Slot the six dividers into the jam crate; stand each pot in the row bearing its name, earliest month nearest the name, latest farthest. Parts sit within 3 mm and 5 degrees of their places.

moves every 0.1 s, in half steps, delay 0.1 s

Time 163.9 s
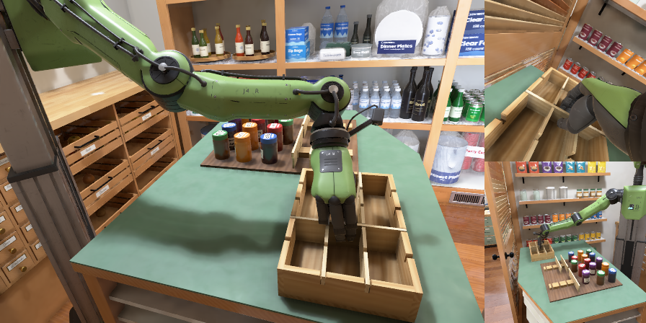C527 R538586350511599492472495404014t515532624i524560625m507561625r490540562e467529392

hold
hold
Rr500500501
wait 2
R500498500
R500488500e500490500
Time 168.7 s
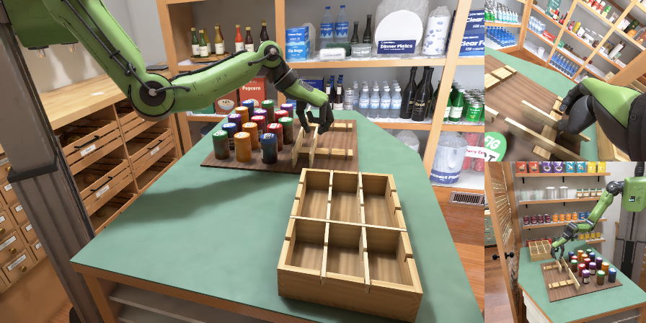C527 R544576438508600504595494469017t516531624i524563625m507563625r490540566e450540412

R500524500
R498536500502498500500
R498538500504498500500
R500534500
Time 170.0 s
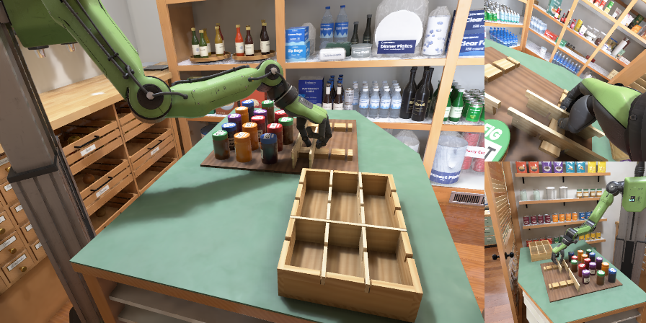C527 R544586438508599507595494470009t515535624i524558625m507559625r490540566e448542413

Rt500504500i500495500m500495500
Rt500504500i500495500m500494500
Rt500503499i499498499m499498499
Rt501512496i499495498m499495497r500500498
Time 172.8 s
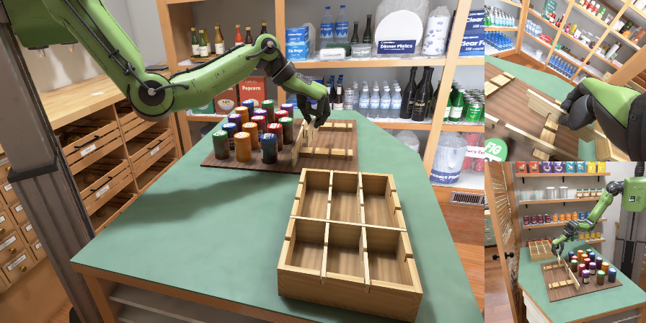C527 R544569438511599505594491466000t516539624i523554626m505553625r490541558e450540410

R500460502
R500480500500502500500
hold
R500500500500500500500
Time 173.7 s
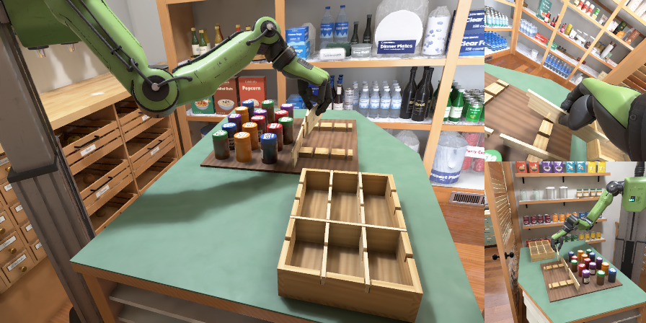C527 R545562436511599504592491461000t516539624i523554626m505553625r490541558e453538410

R519506426502532502500
R522506416502536500500
R520506412502538500500
R516504410502538500500
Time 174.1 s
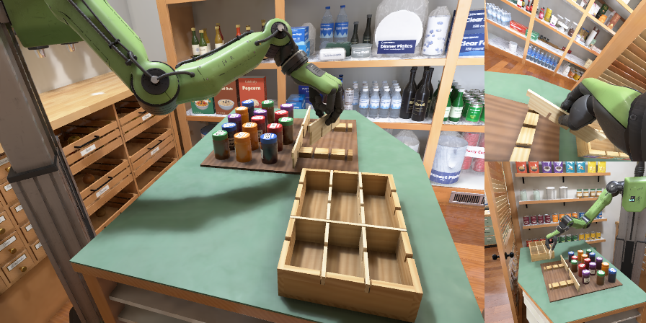C527 R549564421512599503581492441000t516539624i523554626m505553625r490541558e456534405

R511502409500538500500
R509502407500538500500
R507502405500538500500
R503504405500538500500
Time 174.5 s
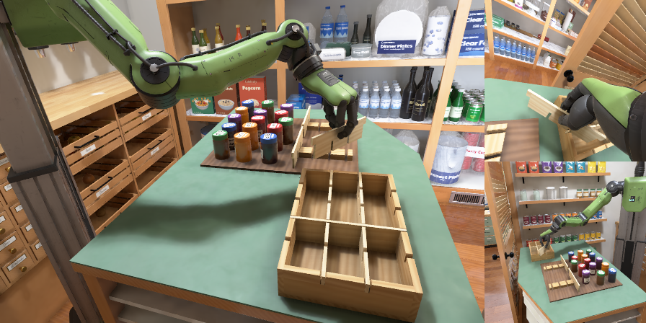C527 R552565402512599501562493421000t516539624i523554626m505553625r490541558e459529400

R501504403500538500500
R497502404498538498500
R491500406498538498500
R487498409498538498500
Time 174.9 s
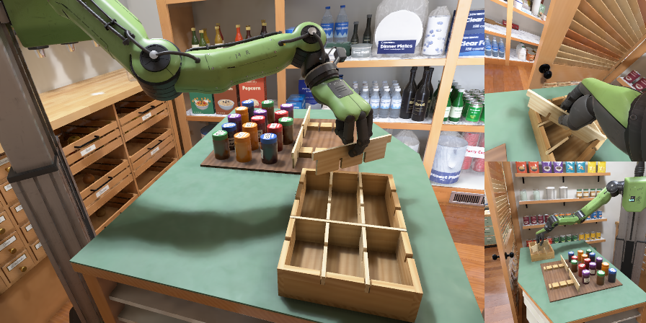C527 R552566382512599498538493408000t516539624i523554626m505553625r490541558e462524396

R485498409498538498500
R479500410498538498500
R473502408498538498500
R467508407498538498500
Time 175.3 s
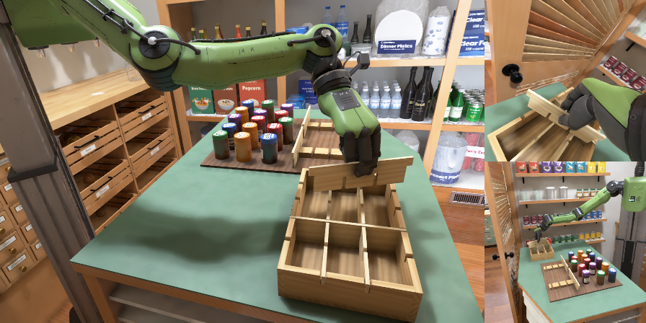C527 R548566363512599494511492401000t516539624i523554626m505553625r490541558e464518392

R461514407498536498500
R455520412498534500500
R454522418496530500500
R460520437498522500500
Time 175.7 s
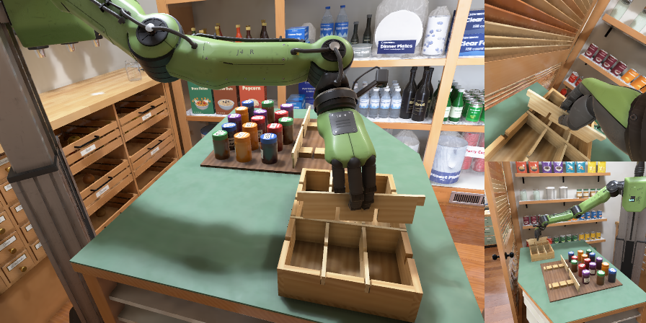C527 R540570344510599490485491401000t516539624i523554626m505553625r490541558e466514389

R470514459498514502500
R484506481
R493502495498502500500
hold
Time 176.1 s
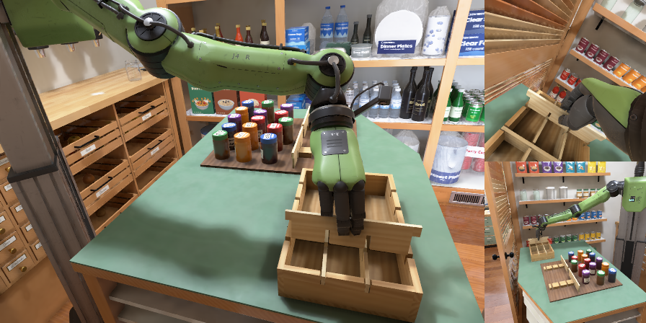C527 R535572336509599488477490403000t516539624i523554626m505553625r490541558e467512388

hold
hold
hold
hold
R500500502
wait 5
R498498500
hold
hold
hold
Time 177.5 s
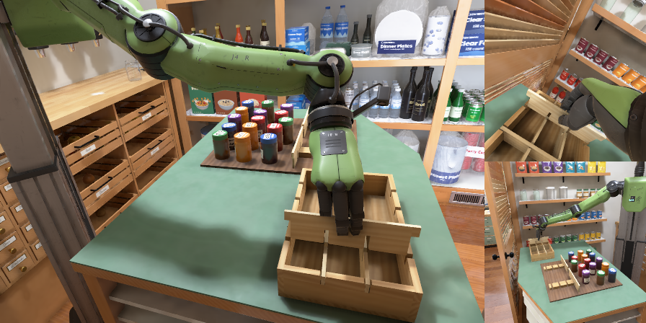C527 R535572336509599487477490403000t516539624i523554626m505553625r490541558e466512388

R500504500
R500516502e500518500
R500530502e500534500
R500536500e500540500
R500526500e500528500
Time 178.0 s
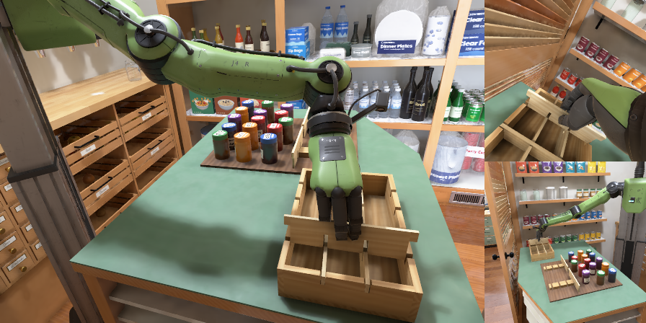C527 R535576337509599487477490403000t516539624i523554626m505553625r490541558e466515388

Re500512500
hold
R498498500
hold
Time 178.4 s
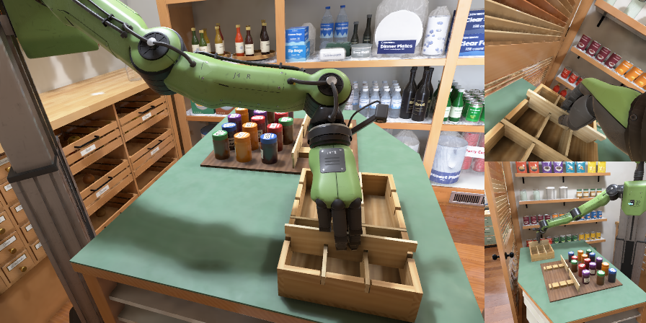C527 R535579336509599487477490403000t516539624i523554626m505553625r490541558e466519388

hold
R500502500
R500512502e500516500
R500526502e500530500
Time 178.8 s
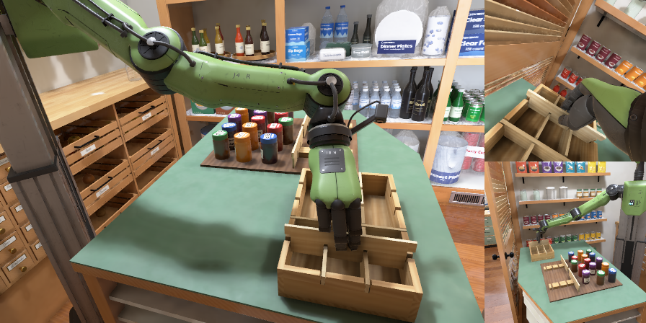C527 R535579336509599487477490403000t516539624i523554626m505553625r490541558e466519388

R500536500e500540500
R502532500e500534500
R500518500e500520500
hold
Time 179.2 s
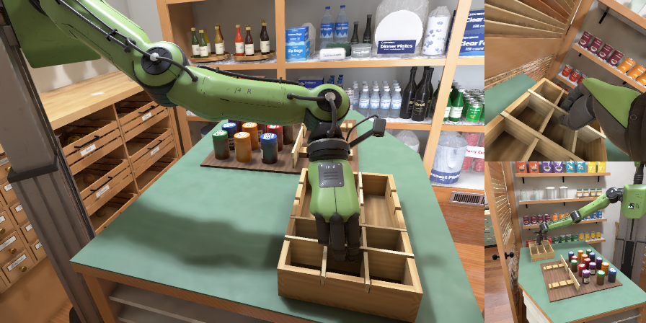C527 R535586336509599487477490403000t516539624i523554626m505553625r490541558e466525388

hold
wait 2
Rt502512496i499493498m500494498
Rt500502500i500499500m500499500
Rt500499500i500501500m500501500
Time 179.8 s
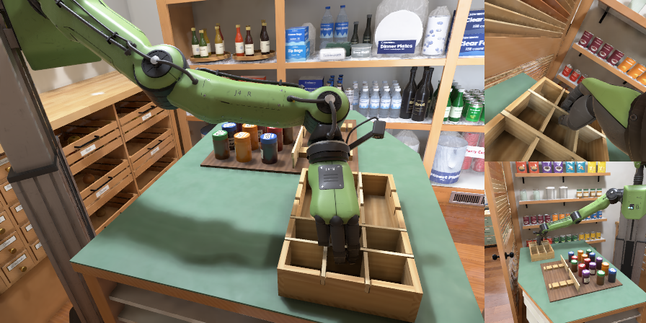C527 R535586336509599487477490403000t516539624i523555626m506554625r490541558e466526388

Rt500498500i500502500m500503500
Rt500497499i500504499m500504499
Rt500494500i500507500m500507500r500500501
Rt500494500i500507500m500506500r500499504
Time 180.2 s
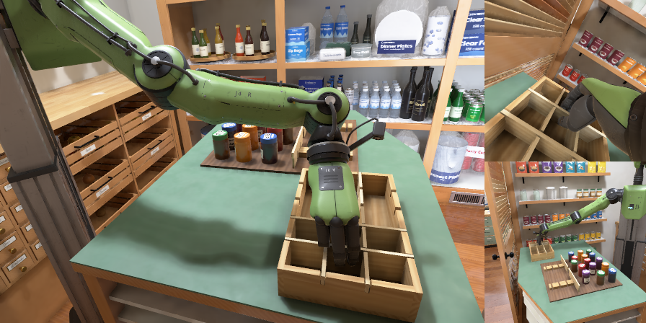C527 R535587336509599487477490403006t515536624i523557626m506557625r490541558e466526388

Ri500504500r500499506
hold
Rm501501500r500500504
hold
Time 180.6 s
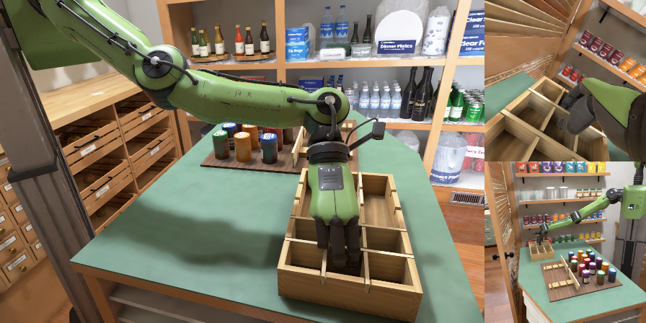C527 R535586336509599487477490403017t515531624i523563625m506562625r490540564e466526388

hold
hold
Ri501500500
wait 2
R500496500
R500484500e500486500
R500466500e500468500
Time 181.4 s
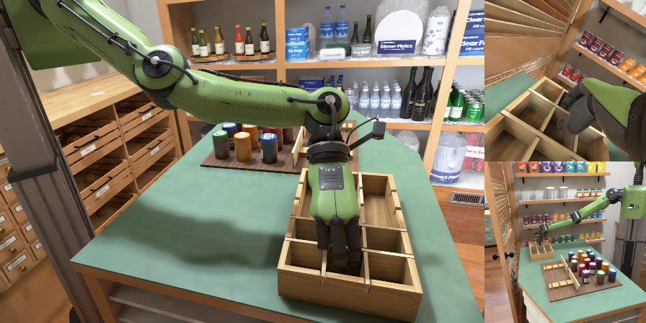C527 R535586336509599487477490403017t515531624i524563625m507563625r490540566e466526388

R498452502e500456500
R498448502e500452500
R498452502e500454500
R498462500e500458502
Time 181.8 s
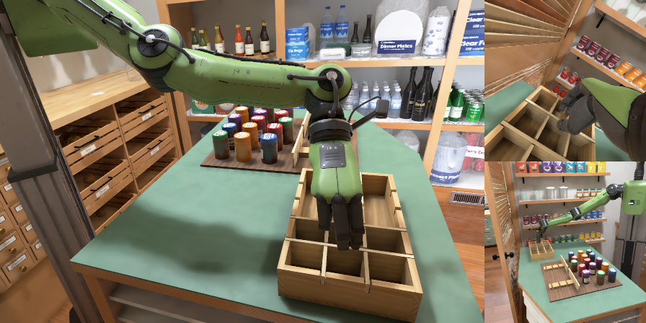C527 R535576336509599487477489403017t515531624i524563625m507563625r490540566e466518388

R498480500
hold
hold
hold
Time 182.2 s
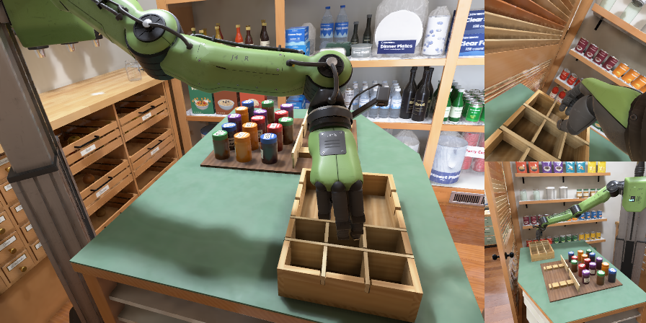C527 R535573336509599487477490403017t515531624i524563625m507563625r490540566e466512388

hold
hold
B500500505
B500500517
B500500533
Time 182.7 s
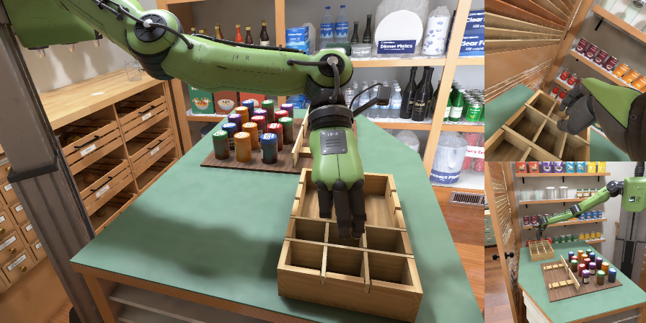C527 R536573338509599487478490403017t515531624i524563625m507563625r490540566e466512388

R503500506 B500500548
B500500560
R501498506 B500500569
B500500574
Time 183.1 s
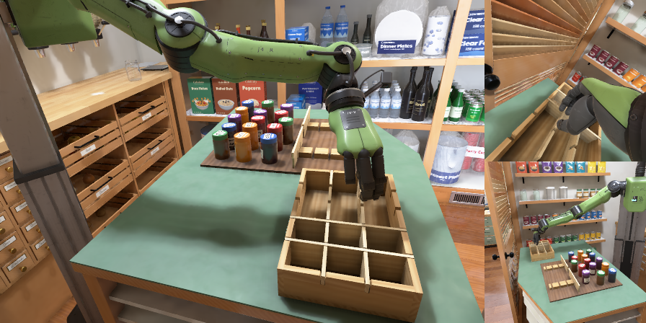C527 R552573363511599489492490401017t515531624i524563625m507563625r490540566e475512401

R498498502 B500500576
B500500573
B500500566
B500500556
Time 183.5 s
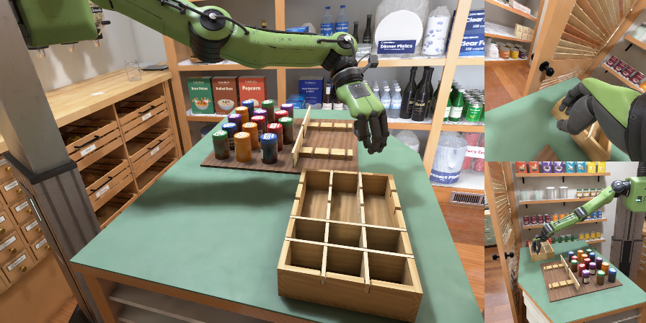C527 R568572405513599491513490401017t515531624i524563625m507563625r490540566e485512424

R500500498 B500500544
R500500496 B500500530
B500500513
R501500494
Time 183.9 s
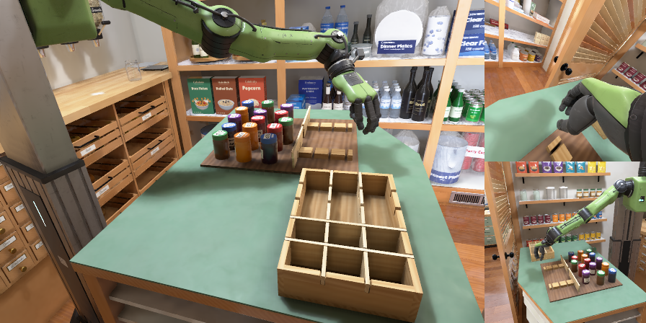C527 R573572428514599493524489404017t515531624i524563625m507563625r490540566e489512440

hold
hold
hold
hold
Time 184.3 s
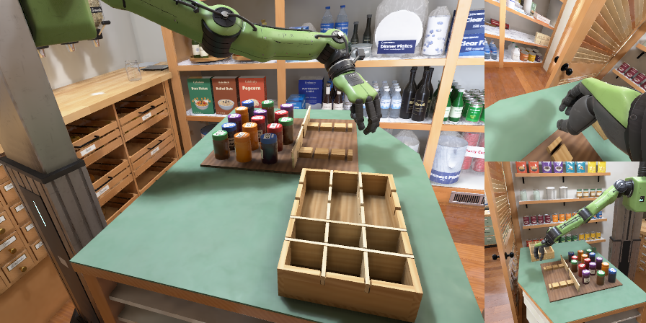C527 R574573427514599493524490404017t515531624i524563625m507563625r490540566e489512441

R498500516498494502500
R495502533498486504500
R491504553497478506500
R488502569497470508500
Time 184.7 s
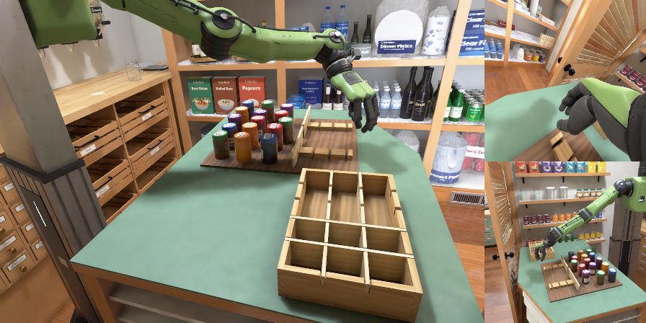C527 R573573431512599493531489405017t515531624i524563625m507563625r490540566e488513441

R485500578497466508500
R483500580497464506500
R481502580498464504500
R477502580498464504500
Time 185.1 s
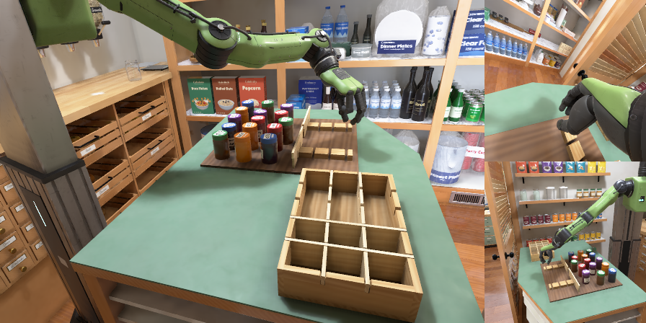C527 R570573447509599493553489416017t515531624i524563625m507563625r490540566e485518440

R475500581498464504500
R473498579500464504500
R469498579500464502500
R465498578500464502500
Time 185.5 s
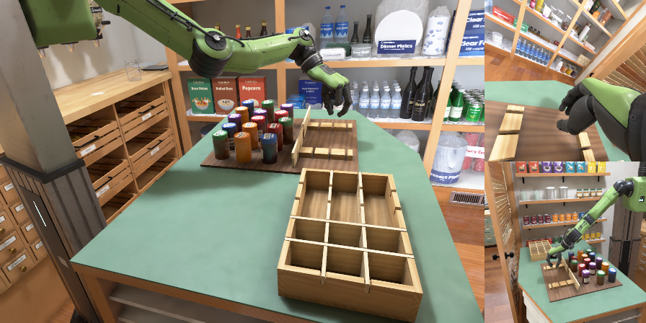C527 R564573463508600494573490433017t515531624i524563625m507563625r490540566e481524440

R461500578502464502500
R459506576502464502500
R457510572504464500500
R456514566504468500500
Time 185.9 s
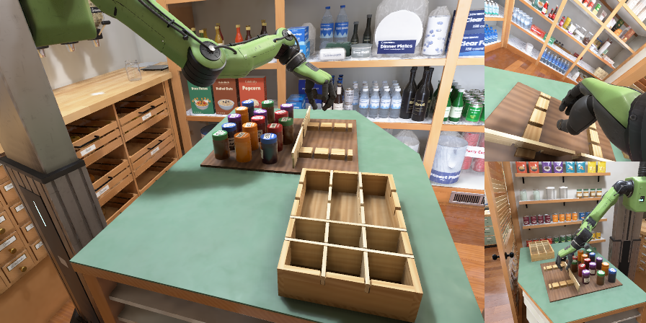C527 R556573479508600497589491454017t515531624i524563625m507563625r490540566e476529440

R463512552504476502500
R473510537504484502500
R488506519502492500500
R495504509
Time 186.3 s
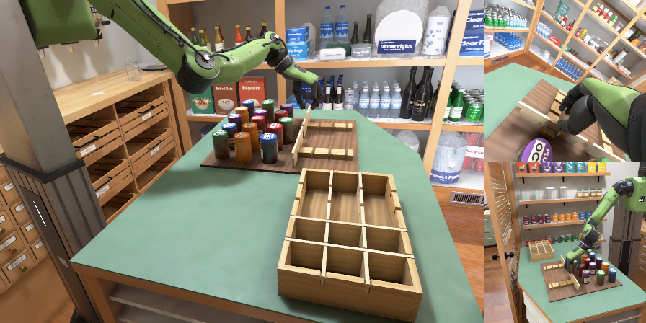C527 R549575488509600501595492469017t515531624i524563625m507563625r490540566e472533440

hold
R500502502500500500500
R500500500
R500502500
R500512500502500500500
R500524500504500500500
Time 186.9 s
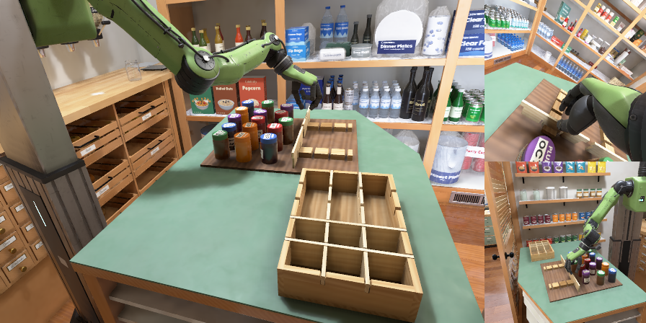C527 R549576489508600501595492469017t515531624i524563625m507563625r490540566e472533440

R498534500504500500500
R500538498506500499500
R500536500506500499500
R498528500504500500500
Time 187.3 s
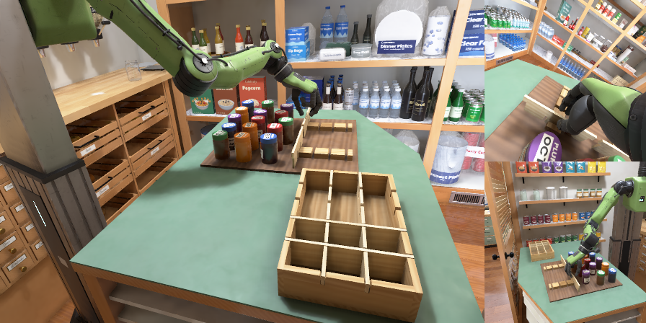C527 R549582489508600505595493469017t515531624i524563625m507563625r490540566e470535439

R498516500
hold
R500500500500500500500
hold
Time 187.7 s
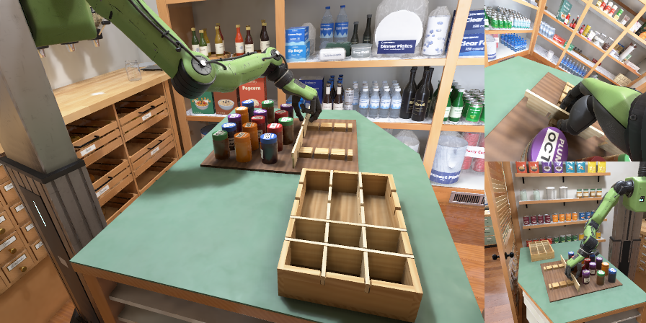C527 R549586489508599507595494469017t515531624i524563625m507563625r490540566e469535439

hold
hold
R500498502
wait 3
Rt500505500i500495500m500495500
hold
Ri500494500m500495500
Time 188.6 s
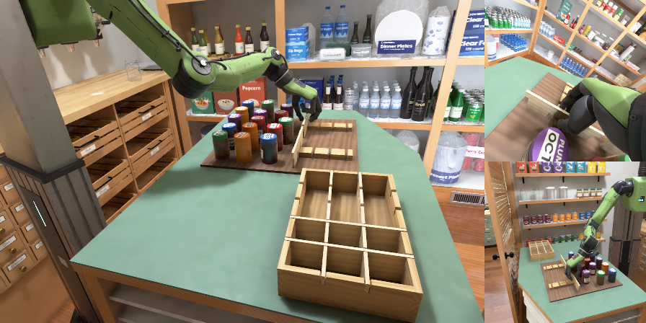C527 R549586489508599507595494469016t515531624i524562626m507562625r490540566e469535440

Rt499504500i500494500m500495500
Rt499504500i500494500m500495500
Rt500504500i499494500m500495500
Rt500501499i499498499m500499499
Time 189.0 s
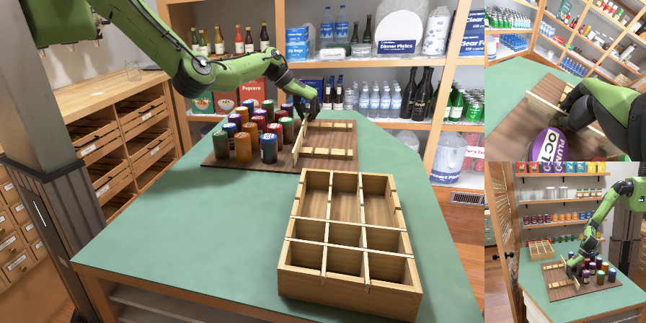C527 R549586489508599507595494469003t515537625i524555626m507555626r490540566e469535440

Rt501509497i498495498m499497498r500500499
Rt502517493i498492496m499493496r500500497
Rt503522491i498490495m499491495
Rr500500497
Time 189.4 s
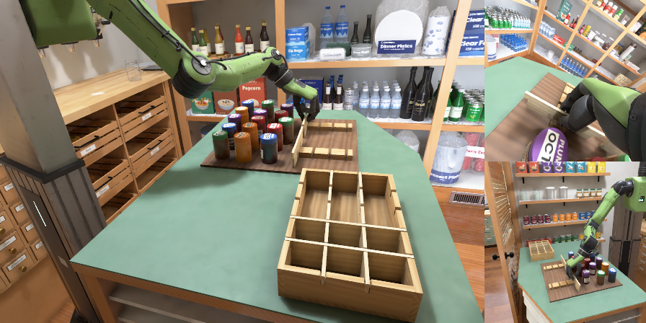C527 R549586489508599507595494469001t515538624i524553626m506554625r490540565e469535440

Ri497489495m499490495r500500497
Ri497489496
Rr500500497
hold
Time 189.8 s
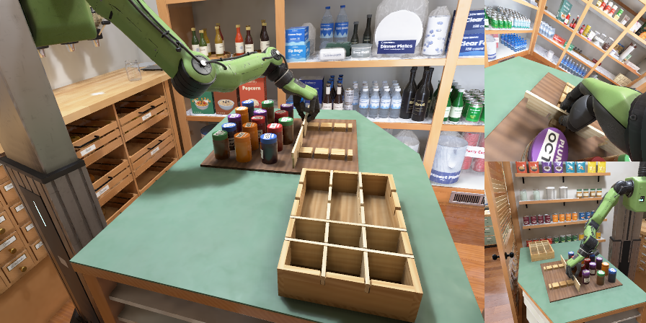C527 R549586489508599507595494469000t515539624i524553625m506554625r490540561e469535440

Rt504519492r500501498
hold
hold
hold
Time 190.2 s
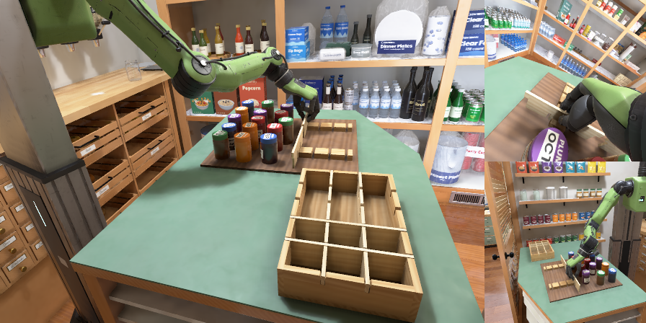C527 R549586489508599507595494469000t515539624i525553626m506554625r490541559e469535440

hold
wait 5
R500484500500500498500
R500466502500502496500
R498442502498504496500
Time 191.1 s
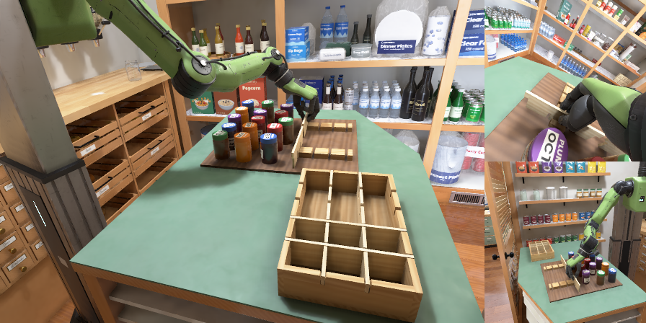C527 R549585489509599507595494469000t515539624i525553626m506553625r490541558e469535439

R498428502496506496500
R500420500495506494500
R500424500495506494500
R498442502
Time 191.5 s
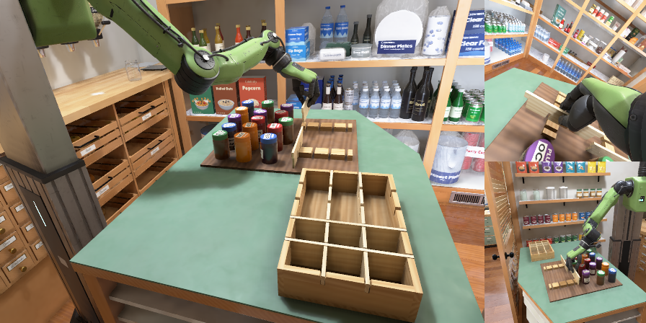C527 R549571489512599504594490466000t515539624i525553626m506553625r490541558e472532438

R498460502498504498500
R500482500
hold
R500500500
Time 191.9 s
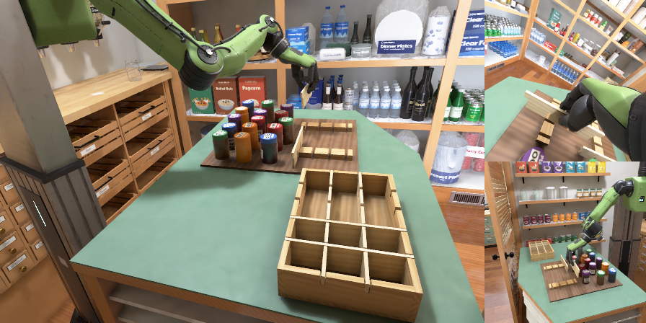C527 R549562489514599502592488464000t515539624i525553626m506553625r490541558e475530438

hold
B500500499
B500500490
B500500474
R500500498 B500500456
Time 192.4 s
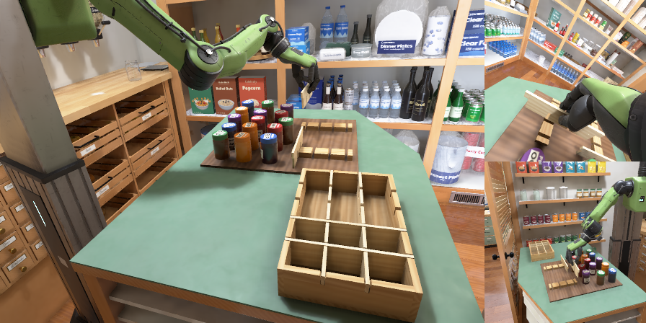C527 R549562488514599502592488463000t515539624i525553626m506553625r490541558e475530437

R499500494 B500500442
B500500434
B500500433
B500500439
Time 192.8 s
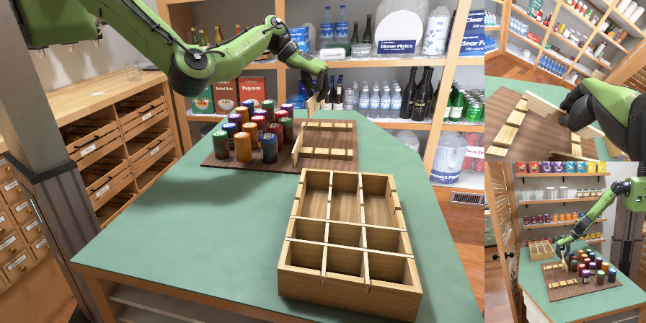C527 R552562460514599500585488449000t515539624i525553626m506553625r490541558e470530421

B500500451
B500500467
R500498502 B500500485
R500498504
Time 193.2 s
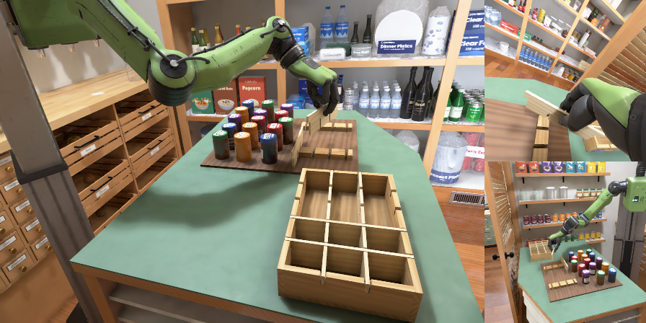C527 R550562433514599498577488437000t515539624i525553626m506553625r490541558e463530407

hold
hold
hold
hold
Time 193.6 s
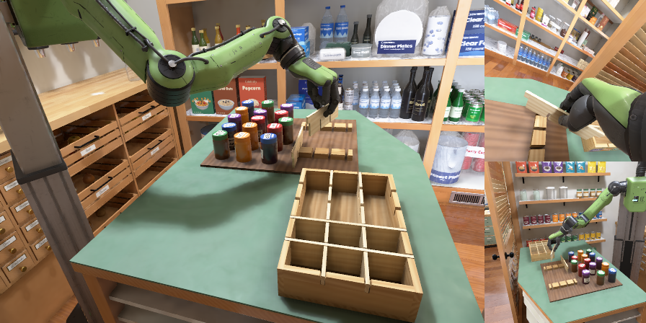C527 R550562433514599498577488437000t515539624i525553626m506553625r490541558e463530407

R503502490500508500500
R506504479502516502500
R511506467502524504500
R512508457504532504500
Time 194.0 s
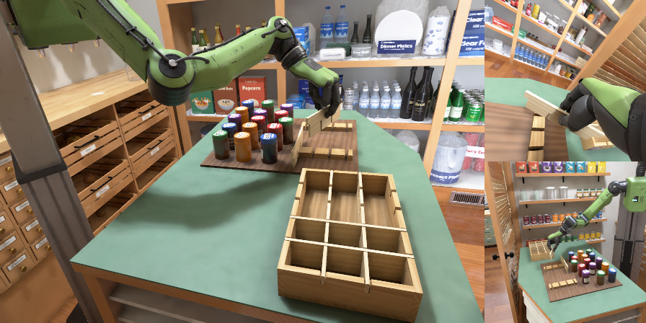C527 R550562431513599498573489433000t515539624i525553626m506553625r490541558e464530407

R513508449504536502500
R513506445502538502500
R510504441502538502500
R508504441502538502500
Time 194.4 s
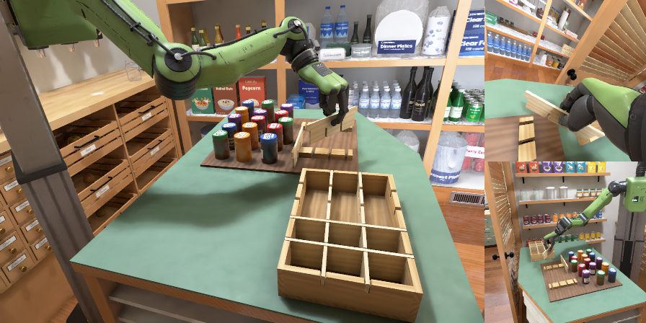C527 R553564421511599498555492417000t515539624i525553626m506553625r490541558e467527409

R506504437500538500500
R504504435500538500500
R500502436500538500500
R498502436500538500500
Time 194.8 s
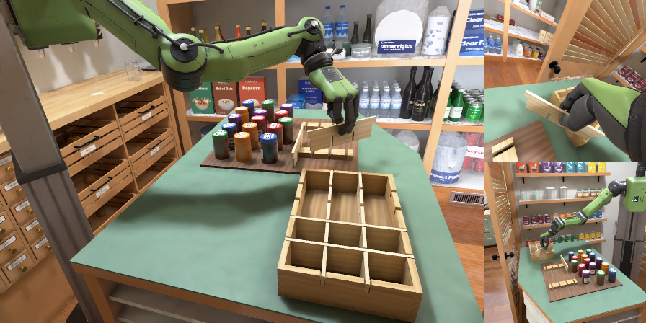C527 R554566408509600496530494405000t515539624i525553626m506553625r490541558e471523409

R494502436500538500500
R492502436500538500500
R488504437500538498500
R484508437498538498500
